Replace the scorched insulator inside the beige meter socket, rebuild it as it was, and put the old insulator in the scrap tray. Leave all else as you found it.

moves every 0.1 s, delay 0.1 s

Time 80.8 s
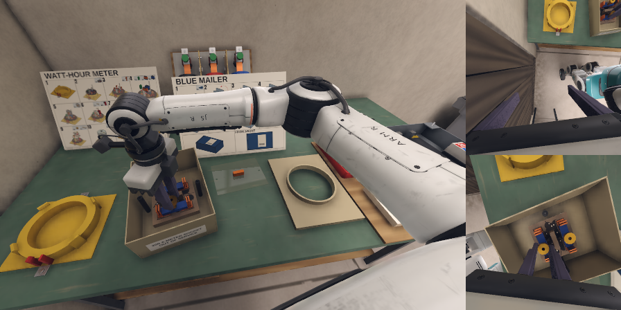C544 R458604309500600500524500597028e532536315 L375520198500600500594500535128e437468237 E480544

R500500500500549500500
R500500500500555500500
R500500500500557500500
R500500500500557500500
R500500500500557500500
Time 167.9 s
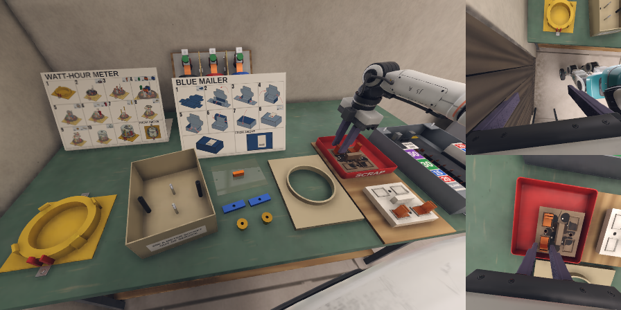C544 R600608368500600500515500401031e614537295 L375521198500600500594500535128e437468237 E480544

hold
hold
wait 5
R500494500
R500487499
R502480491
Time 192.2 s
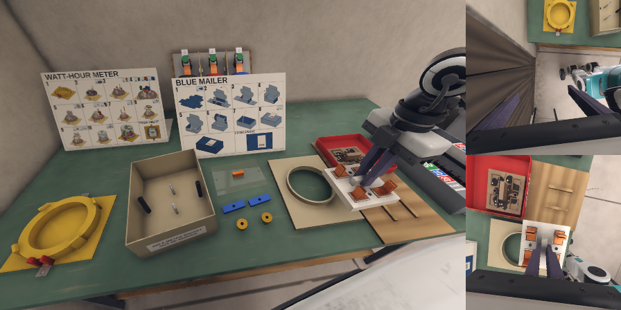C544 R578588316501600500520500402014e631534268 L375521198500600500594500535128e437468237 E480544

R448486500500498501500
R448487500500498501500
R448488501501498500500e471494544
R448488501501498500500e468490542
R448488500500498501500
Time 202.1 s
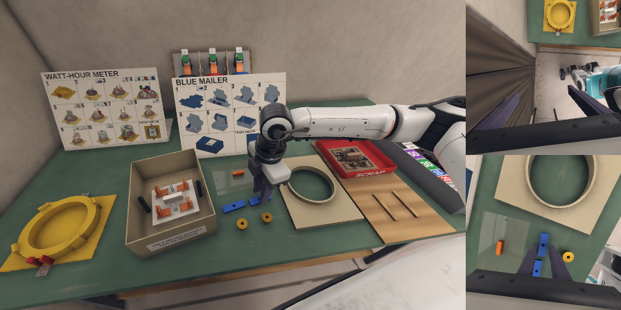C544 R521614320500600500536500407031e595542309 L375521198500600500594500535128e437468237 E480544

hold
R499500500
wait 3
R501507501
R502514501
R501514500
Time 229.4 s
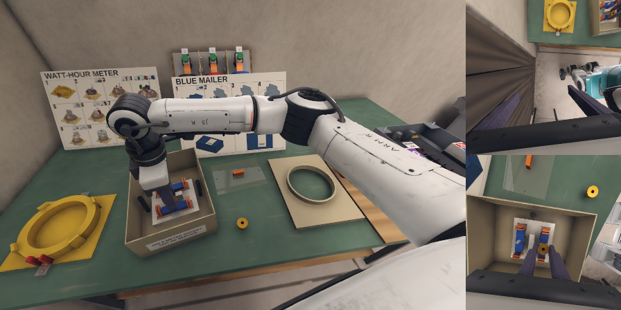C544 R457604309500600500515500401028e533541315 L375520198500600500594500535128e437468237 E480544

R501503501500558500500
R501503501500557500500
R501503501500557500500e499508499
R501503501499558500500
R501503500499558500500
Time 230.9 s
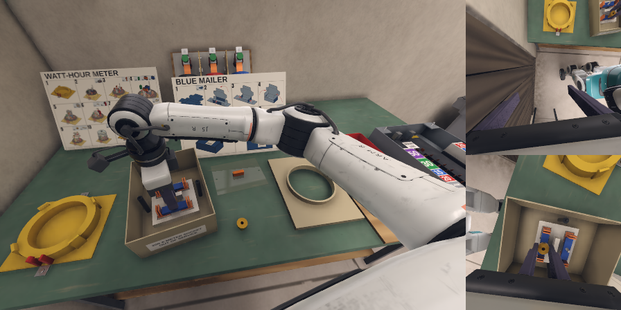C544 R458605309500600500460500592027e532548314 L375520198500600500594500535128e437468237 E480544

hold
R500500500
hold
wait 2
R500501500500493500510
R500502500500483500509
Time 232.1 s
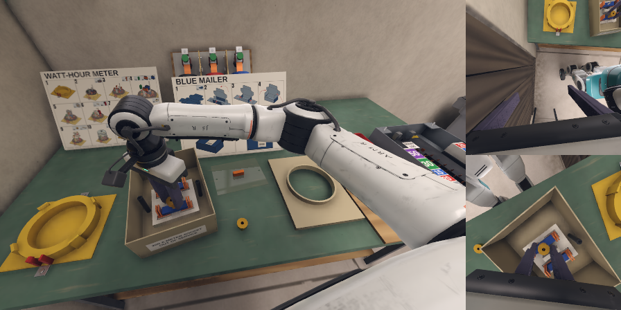C544 R458605309500600500403500522036e532546314 L375520198500600500594500535128e437468237 E480544

R500499500500441500500
R499499500500441500500
R500500500500441500500
R500500500500441500500
R500500501500442500500
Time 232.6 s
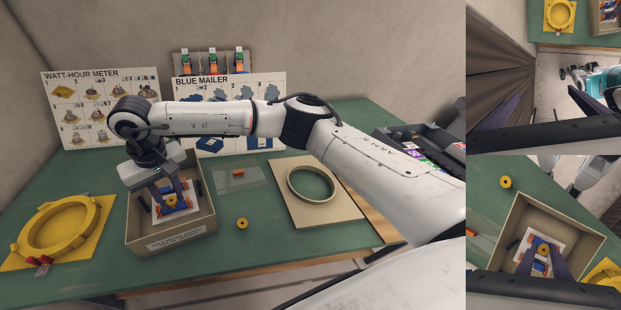C544 R458605309500600500437500422036e532543314 L375520198500600500594500535128e437468237 E480544

R500500500500442500500
R500500500499441500500
R500500500499441500500
R500500500500441500500
R500499500500441500500
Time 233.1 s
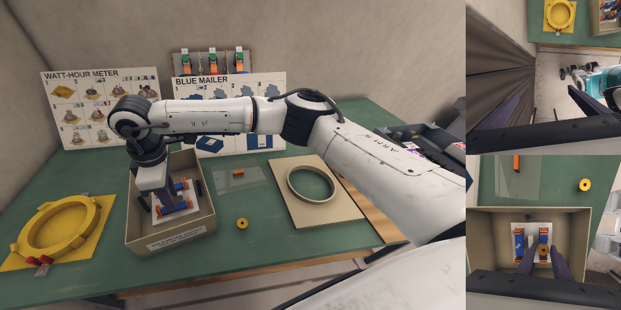C544 R458605309500600500542500409036e533541314 L375520198500600500594500535128e437468237 E480544

R500499500500441500500
R500500500500442500500
R500500500500442500500
R500500500500441500500
R500500500500441500500
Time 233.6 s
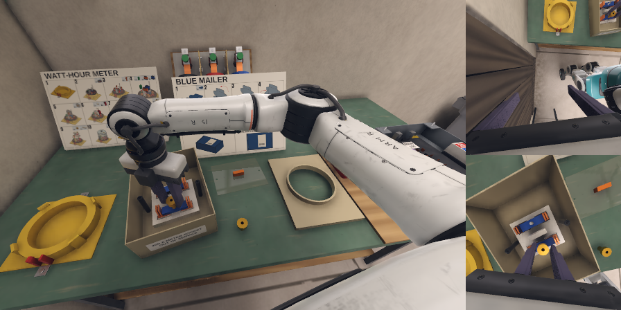C544 R458605309500600500600500498036e533539315 L375520198500600500594500535128e437468237 E480544

R500500500500441500500
R500500500500441500500
R500500500500441500500
R500499500500445500500
R500499500500466500500
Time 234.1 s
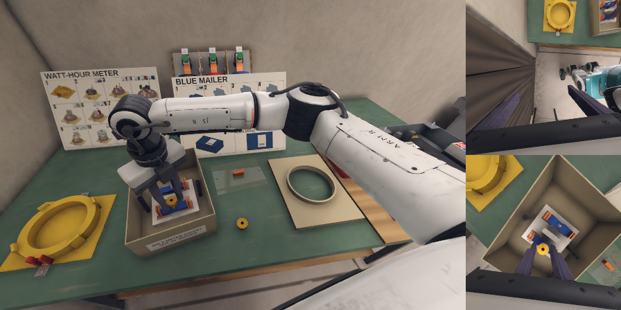C544 R458605309500600500547500588036e533538315 L375520198500600500594500535128e437468237 E480544

R500500500
hold
R500500500500500500500
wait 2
R500500500500508500464
R500500500500518500500
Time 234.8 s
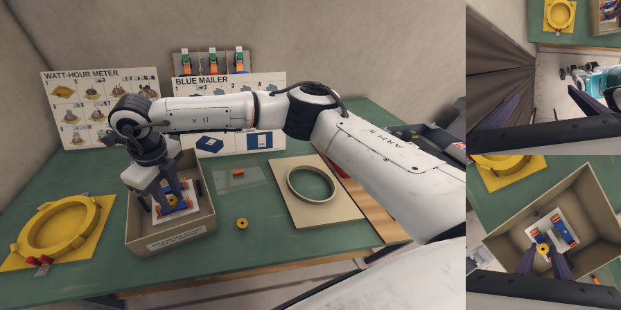C544 R458605309500600500542500591036e533538315 L375520198500600500594500535128e437468237 E480544

R500500500500534500500
R500501500500550500500
R500501500500557500500
R500501501500559499500e498505499
R501501501500559499500
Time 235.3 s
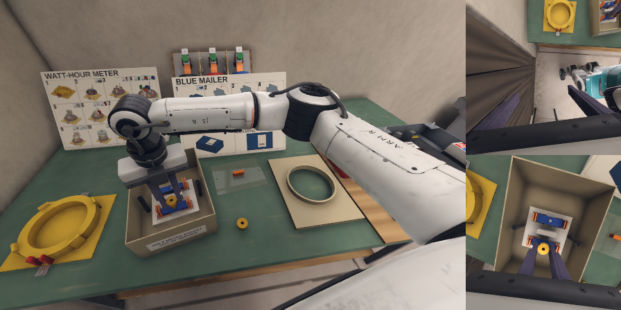C544 R458605309500600500597500524029e533539315 L375520198500600500594500535128e437468237 E480544

R501501501500559500500
R501501501500559500500
R501501501500559500500
R501501501500559500500
R501501501500559500500
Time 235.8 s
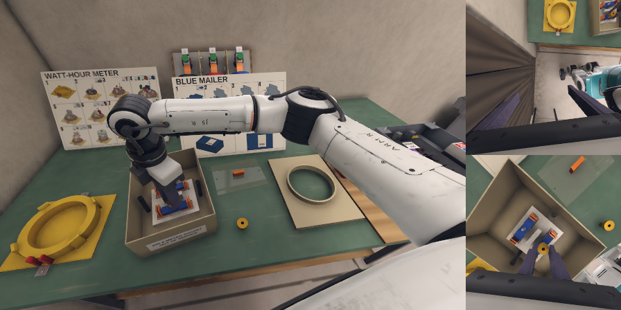C544 R458605309500600500564500423029e533541315 L375520198500600500594500535128e437468237 E480544

R501501501500559500500
R501501501500559500500
R501501501500559500500
R501501501500559500500
R501501501500559500500
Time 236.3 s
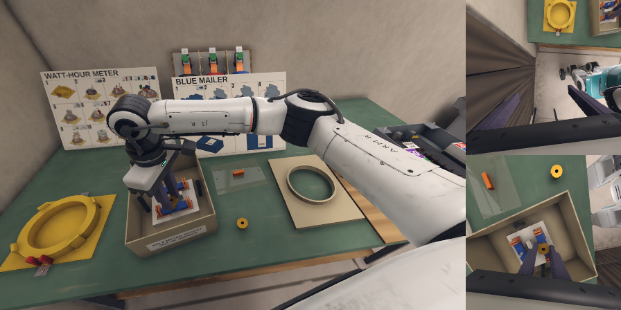C544 R457605309500600500459500409029e532542314 L375520198500600500594500535128e437468237 E480544

R501501500500559500500
R501501500500559500500
R501501500500559500500e500508499
R501501500500559500500
R501501500500559500500
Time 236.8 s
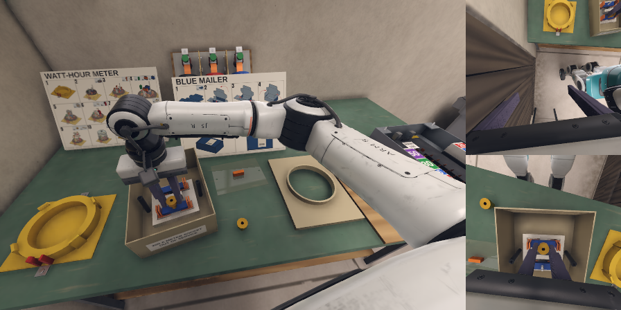C544 R458605309500600500400500497029e532545314 L375521198500600500594500535128e437468237 E480544

R501501500500559500500
R501501500500559500500
R501501500500559500500
R500501500500555500500
R500501500500534500500
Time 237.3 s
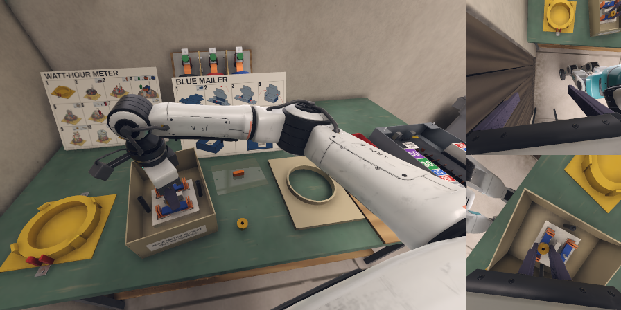C544 R458605309500600500452500588029e532547314 L375521198500600500594500534128e437468237 E480544

R500501500500512500500
hold
hold
R500501500500492500510
R500501500500482500507
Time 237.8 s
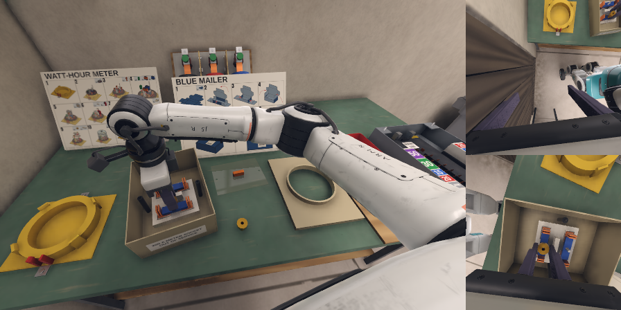C544 R458605309500600500458500591029e532547313 L375521198500600500594500535128e437468237 E480544

R500501500500465500500
R500501500500449500500
R500500501500442501500
R500499500500441501500
R500499500500441500500
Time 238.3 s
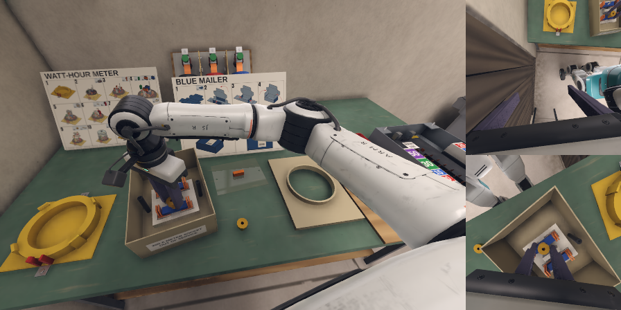C544 R458605309500600500403500523036e533545314 L375521198500600500594500535128e437468237 E480544

R499499500500441500500
R499500500500441500500
R500501500500441500500
R500500500500441500500
R500499500500441500500
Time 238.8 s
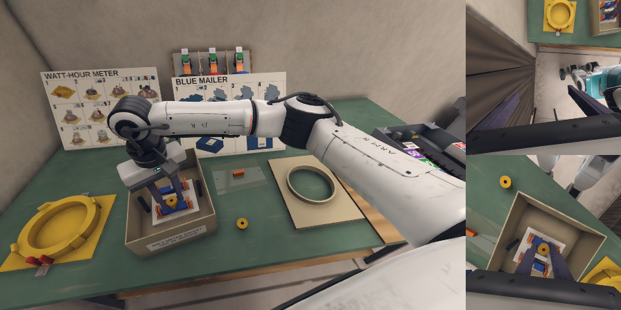C544 R458605309500600500437500422036e532543314 L375521198500600500594500535128e437468237 E480544

R500500500500441500500
R500501500500441500500
R500500500500441500500
R500499500499441500500
R500500500499441500500
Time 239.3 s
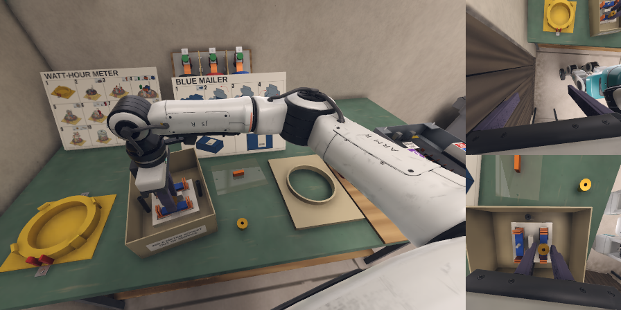C544 R458605309500600500543500410036e532541314 L375521198500600500594500535128e437468237 E480544

R500500500500441500500
R500500500500441500500
R500500500500441500500
R500500500500441500500
R500500500500441500500
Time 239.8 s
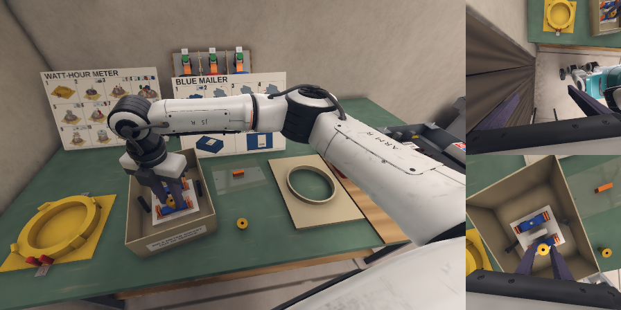C544 R458605309500600500600500499036e533539315 L375521198500600500594500535128e437468237 E480544

R500500500500441500500
R500500500500441500500
R500500500500442500500
R500500500500446500500
R500500500500466500500
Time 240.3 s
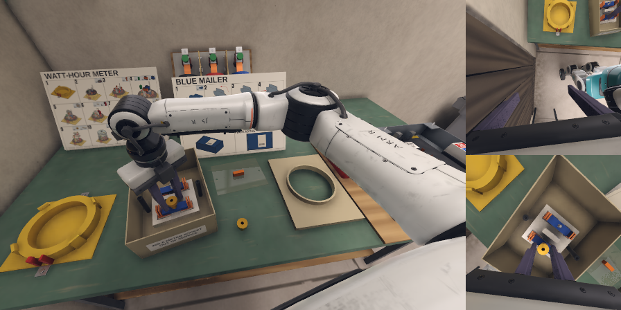C544 R458605309500600500547500588036e533539315 L375521198500600500594500535128e437468237 E480544

R500500500500488500500
hold
hold
R500500500500507500464
R500500500500517500500
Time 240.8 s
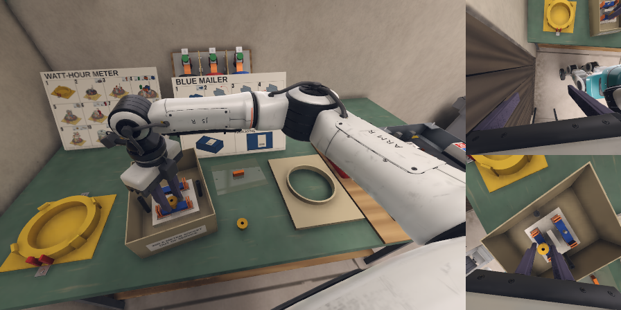C544 R458605309500600500541500591036e533538315 L375521198500600500594500535128e437468237 E480544

R500500500500535500500
R501500501500551500500
R501500501500557500500e500505500
R501500501500559500500
R501500501500559500500
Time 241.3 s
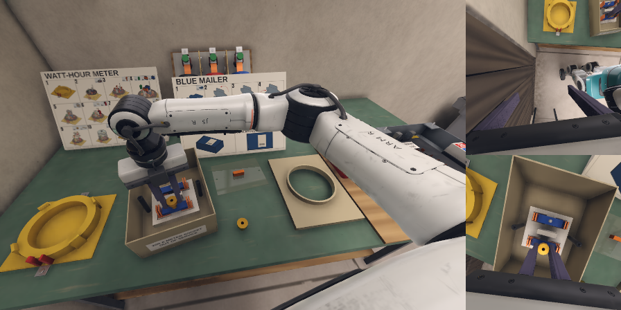C544 R458605309499600500597501525027e533540315 L375520198500600500594500534128e437468237 E480544

R501500501500559499500
R501500501500559500500
R501500501500559500500
R501500501500559500500
R501500501500559500500
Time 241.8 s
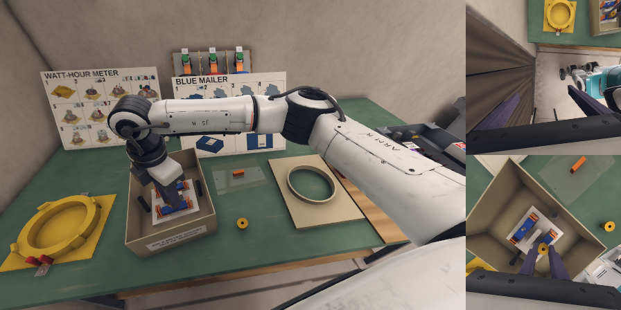C544 R458605309500600500565500424027e533541315 L375520198500600500594500535128e437468237 E480544

R501500501500560500500
R501500501500560500500
R501500501500559500500
R501500501500559500500
R501500501500559500500
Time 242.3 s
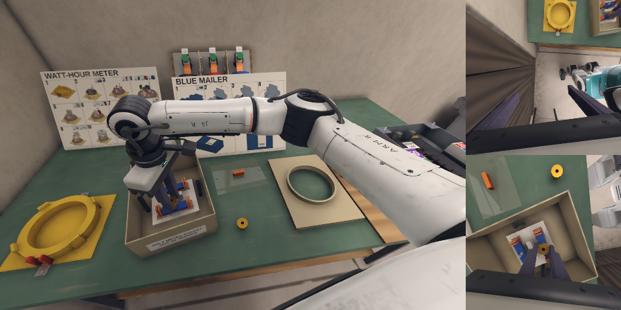C544 R458605309500600500459500409027e532542314 L375520198500600500594500535128e437468237 E480544

R501500501500559500500
R501500500500559500500
R501500500500559500500e500508499
R501500500500559500500
R501500500500559500500
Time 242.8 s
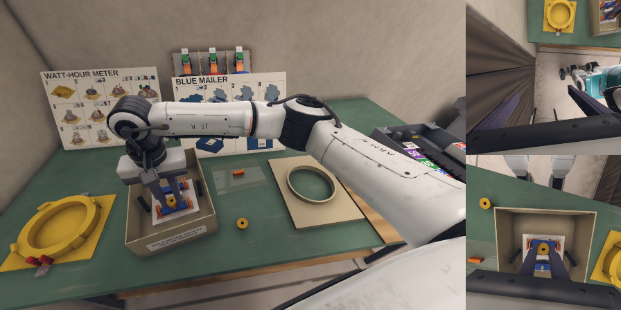C544 R458605309500600500400500497027e532545314 L375521198500600500594500535128e437468237 E480544

R501500500500559500500
R501500500500559500500
R501500500500559500500
R501500500500555500500
R500500500500534500500
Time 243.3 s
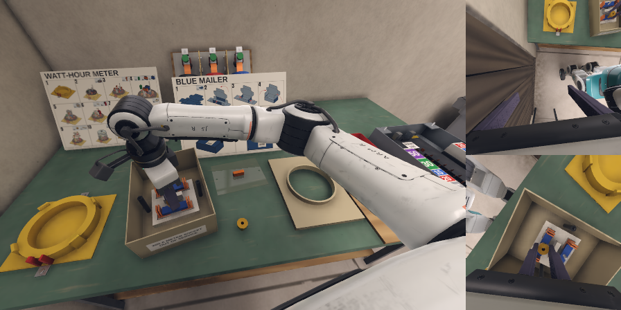C544 R458605309500600500451500587027e532547313 L375521198500600500594500535128e437468237 E480544

R500500501500512500500
hold
hold
R501500501500493500510
R501500501500482500509
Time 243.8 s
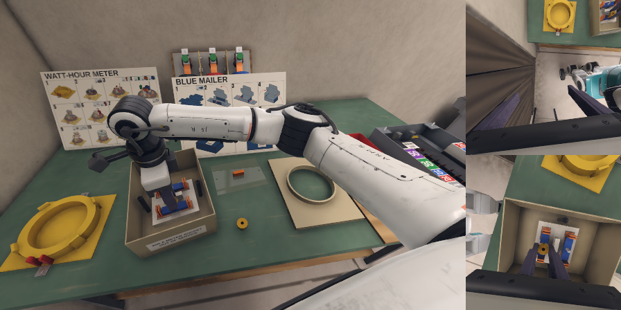C544 R458605309500600500457500591027e532548313 L375521198500600500594500535128e437468237 E480544

R500500501500465500500
R500500499500449501500
R500500499500442501500
R500500500500441500500
R500500500500441500500
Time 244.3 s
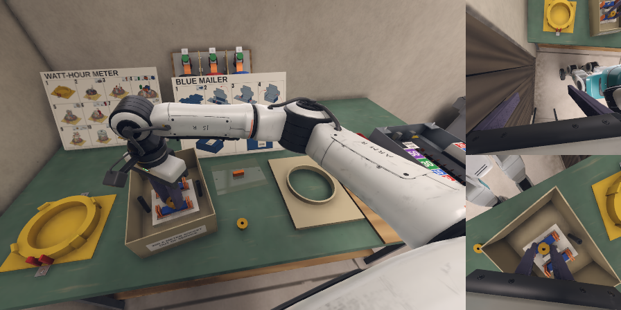C544 R458605309500600500402500522036e532545314 L375521198500600500594500535128e437468237 E480544

R499500500500441500500
R500500500500442500500
R500500500500441500500
R500500500500441500500
R500500500500441500500
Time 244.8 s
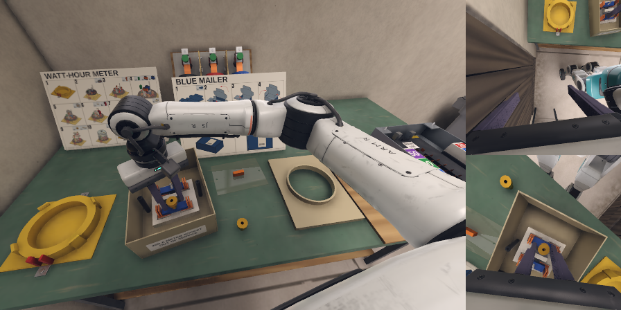C544 R458605309500600500437500422036e532543314 L375521198500600500594500535128e437468237 E480544

R500500500500441500500
R500500500500441500500
R500500500500441500500
R500500500499442500500
R500500500499442500500
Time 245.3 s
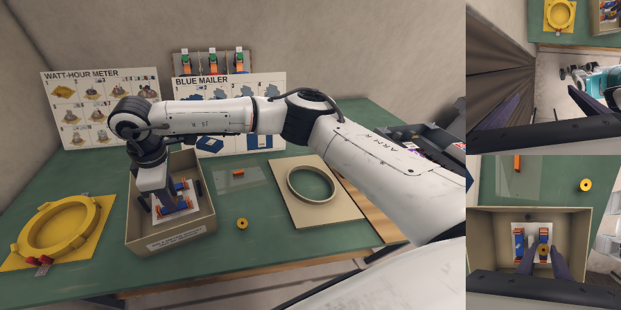C544 R458605309500600500543500409036e533541314 L375521198500600500594500535128e437468237 E480544

R500500500500441500500
R500500500500441500500
R500500500500441500500
R500500500500441500500
R500500500500441500500
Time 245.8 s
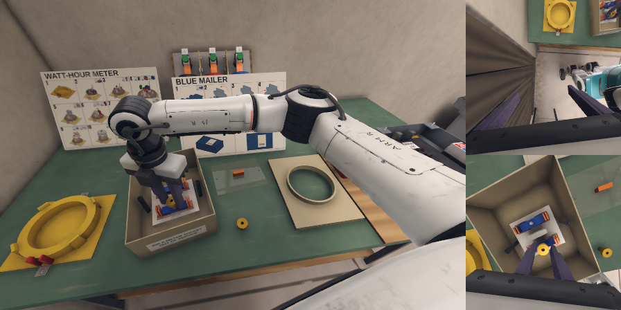C544 R458605309500600500600500499036e533539315 L375521198500600500594500535128e437468237 E480544

R500500500500441500500
R500500500500441500500
R500500500500441500500
R500500500500446500500
R500500500500466500500
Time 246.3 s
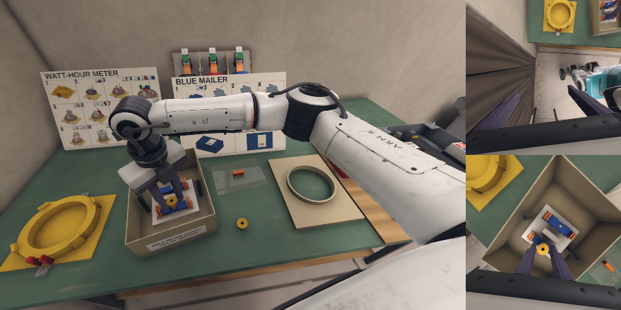C544 R458606309500600500547500588036e533539315 L375521198500600500594500535128e437468237 E480544

R500500500500488500500
hold
hold
R500500500500508500464
R500500500500518500500
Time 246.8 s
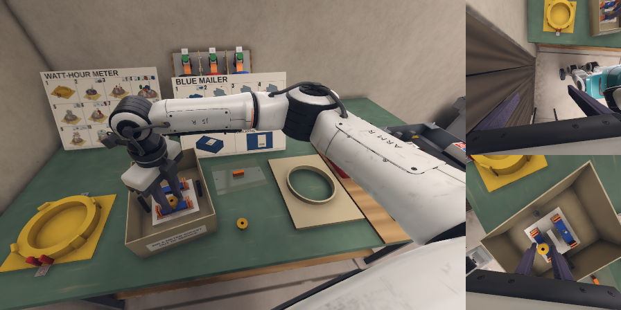C544 R458606309500600500542500591036e533539315 L375521198500600500594500535128e437468237 E480544

R500500500500534500500
R500500500500550500500
R500500500500557500500
R500500501500559500500e501504500
R500500501500559500500
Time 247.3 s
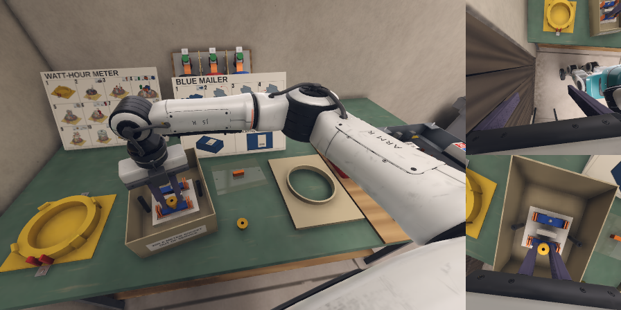C544 R458605309499600500597501524029e533539315 L375521198500600500594500534128e437468237 E480544

R501500501500559499500
R501500501500559500500
R501500501500559500500
R501500501500559500500
R501500501500559500500
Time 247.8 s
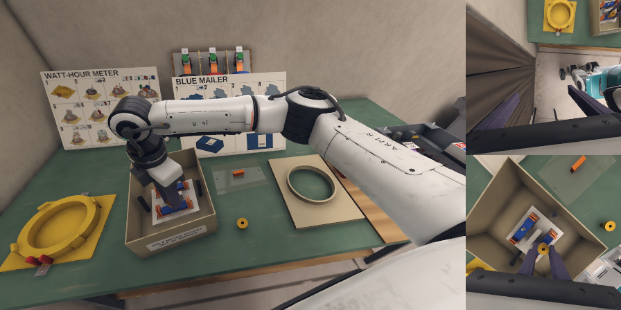C544 R458605309500600500564500423029e533540315 L375520198500600500594500535128e437468237 E480544

R501500501499559500500
R501500501499559500500
R501500501500559500500
R501500501500560500500e499507499
R501500501499560500500
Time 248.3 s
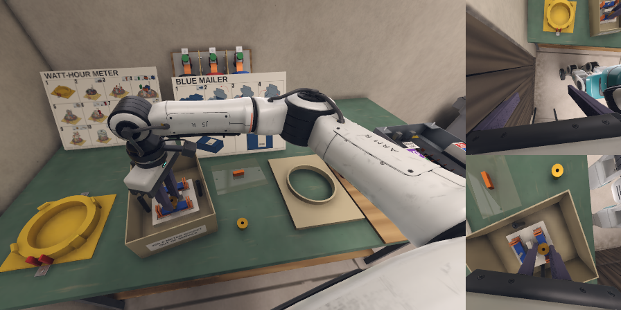C544 R457606309500600500459500409029e533543314 L375521198500600500594500535128e437468237 E480544

R501500500499559500500
R501500500499559500500
R501500500499559500500
R501500500500559500500
R501500500500559500500
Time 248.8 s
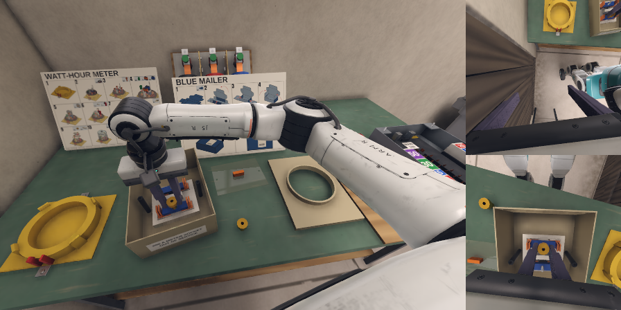C544 R458606309500600500400500497029e532545314 L375521198500600500594500534128e437468237 E480544

R501500500500559500500
R501500500500559500500
R501500500500559500500
R500500500500554500500
R500500500500534500500
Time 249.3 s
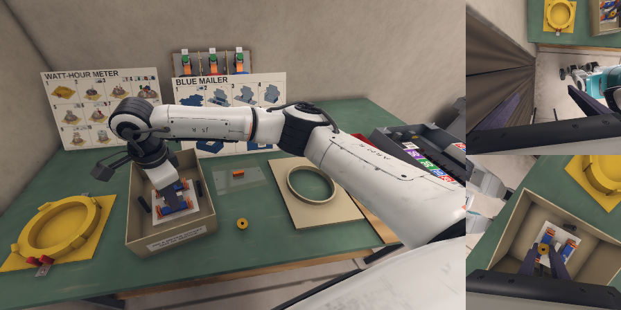C544 R458606309500600500451500587029e532548314 L375521198500600500594500534128e437468237 E480544

hold
R500500500500502500500
hold
hold
R500500500500492500510
R500500500500482500507
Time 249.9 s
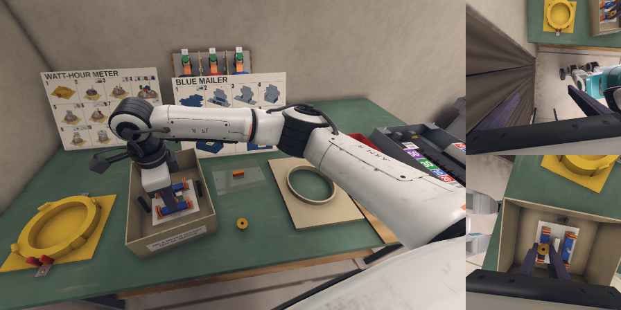C544 R458606309500600500460500592029e532548313 L375521198500600500594500535128e437468237 E480544

R500500500500466500500
R500500500500452500500
R500500500500445500500
R500500501500443500500
R500500500500443500500
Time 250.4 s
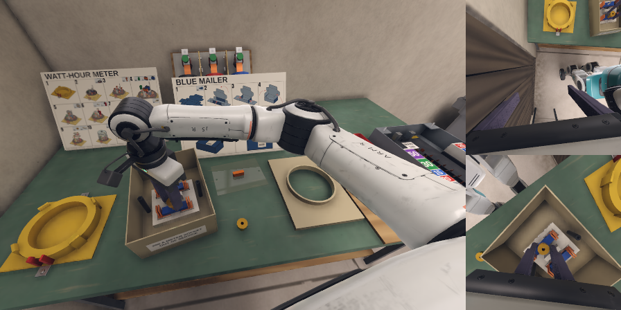C544 R458606309500600500406500535036e532545314 L375521198500600500594500535128e437468237 E480544

R500500500500443501500
R500500500500443500500
R501500500500443500500
R500500500500443500500
R500500500500443500500
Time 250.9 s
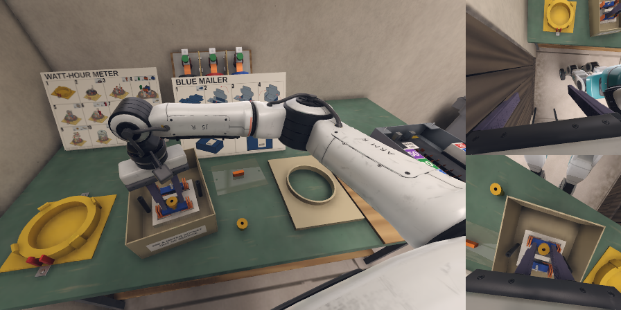C544 R458606309500600500425500434036e533543314 L375521198500600500594500535128e437468237 E480544

R499499500500443500500
R500499500500444500500
R500500500500444500500
R500501500500443500500
R500500500500443500500
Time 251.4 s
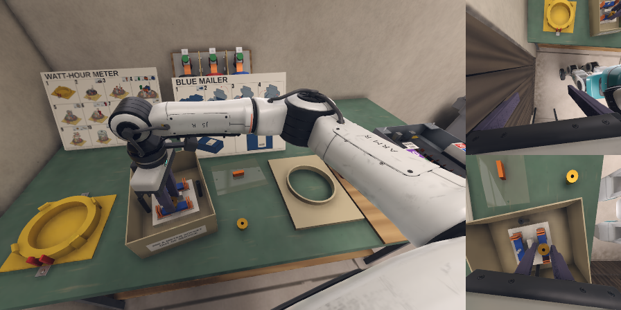C544 R458606309500600500522500403036e533541314 L375521198500600500594500535128e437468237 E480544

R500500500500443500500
R500500500500443500500
R500500500500443500500
R500500500500443500500
R500500500500443500500
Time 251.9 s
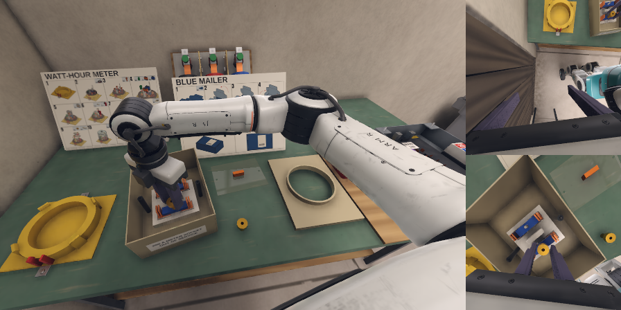C544 R458606309500600500597501474036e533540315 L375521198500600500594500535128e437468237 E480544

R500500500500443499500
R500500500500443499500
R500500500500443500500
R500500500500444500500
R500500500500444500500
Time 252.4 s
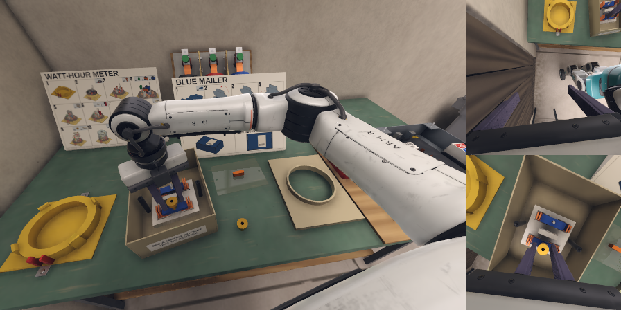C544 R458606309500600500568500573036e533539315 L375521198500600500594500535128e437468237 E480544

R500500500500447500500
R500500500500467500500
R500499500500488500500
hold
R500500500
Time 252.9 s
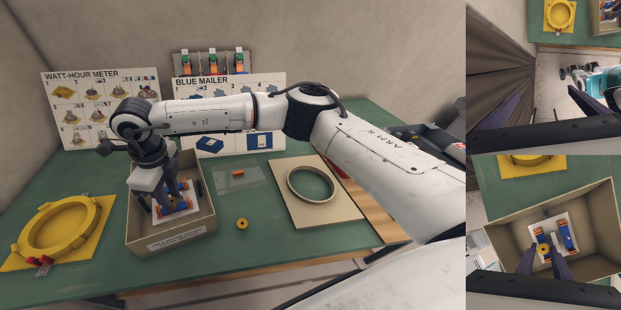C544 R458606309500600500513500599036e533538315 L375521198500600500594500535128e437468237 E480544

R500500500500502500464
R500500500500508500500
R500500500500517500500
R500500500500532500500e501505500
R500500501500546500500
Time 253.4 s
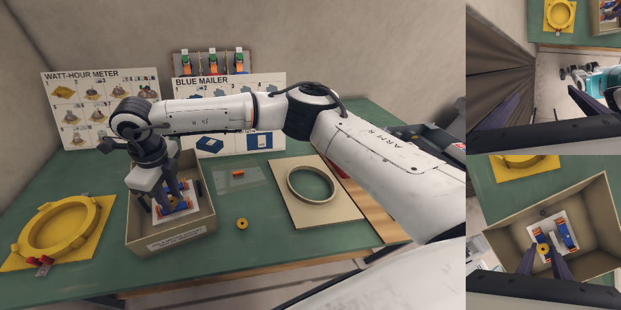C544 R458606309500600500532500595029e533539315 L375521198500600500594500534128e437468237 E480544

R500500501500553500500
R500500501500555500500
R500500501500555500500
R500500501500554500500
R501500501500554500500
